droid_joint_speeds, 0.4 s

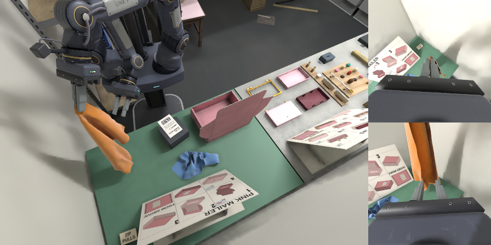R joints -82 41 -38 132 90 -55 -31, 422 -96 1085, 85 -41 -34, -44 -90 0, 29. L joints -47 35 2 59 -31 62 8, 531 -129 1319, 60 -30 -74, -61 -77 -18, 2. Torso joints 563. Base. Camera 857 116 1754, -45 6 -89, 19 98 -3

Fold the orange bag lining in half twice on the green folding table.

[0.15, 0.11, -0.06, 0.06, -0.52, 0.09, 0.35, 0.71, 0.31, 0.02, 0.28, -0.08, 0.30, -0.04, -0.71, 0.96, 0.000, 0.000, 0.000, 0.000]
